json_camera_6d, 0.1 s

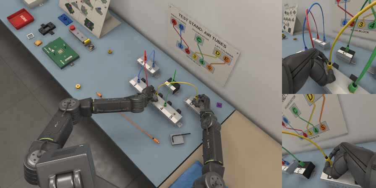R 273 20 1349, -63 -34 70, 74 -55 40, 2, tips 15 29 91, 15 49 91, 5 37 52, -8 36 47, -18 35 42. L 80 10 1372, 63 29 72, 21 82 -52, 7, tips 15 -25 90, 15 -52 91, 6 -37 53, -9 -36 47, -18 -35 43. Base. Camera 1235, -1 -51 -86
{"right": {"position": [0.273, 0.020, 1.349], "rotation": [-0.247, -0.763, -0.597, 0.736, -0.548, 0.397], "gripper": 0.002, "thumb": [0.015, 0.029, 0.091], "index": [0.015, 0.049, 0.091], "middle": [0.005, 0.037, 0.052], "ring": [-0.008, 0.036, 0.047], "little": [-0.018, 0.035, 0.042]}, "left": {"position": [0.080, 0.010, 1.372], "rotation": [0.746, -0.483, -0.459, 0.212, 0.825, -0.525], "gripper": 0.007, "thumb": [0.015, -0.025, 0.090], "index": [0.015, -0.052, 0.091], "middle": [0.006, -0.037, 0.053], "ring": [-0.009, -0.036, 0.047], "little": [-0.018, -0.035, 0.043]}, "base": [0.000, 0.000, 0.000]}

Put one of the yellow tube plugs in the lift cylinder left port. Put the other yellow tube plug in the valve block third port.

{"right": {"position": [0.272, 0.020, 1.349], "rotation": [-0.243, -0.762, -0.600, 0.736, -0.548, 0.398], "gripper": 0.000, "thumb": [0.015, 0.037, 0.087], "index": [0.017, 0.041, 0.087], "middle": [0.005, 0.038, 0.053], "ring": [-0.008, 0.036, 0.047], "little": [-0.018, 0.035, 0.044]}, "left": {"position": [0.082, 0.007, 1.364], "rotation": [0.705, -0.497, -0.505, 0.224, 0.833, -0.506], "gripper": 0.008, "thumb": [0.015, -0.025, 0.090], "index": [0.015, -0.053, 0.091], "middle": [0.006, -0.036, 0.056], "ring": [-0.009, -0.036, 0.047], "little": [-0.018, -0.035, 0.044]}, "base": [0.000, 0.000, 0.000]}
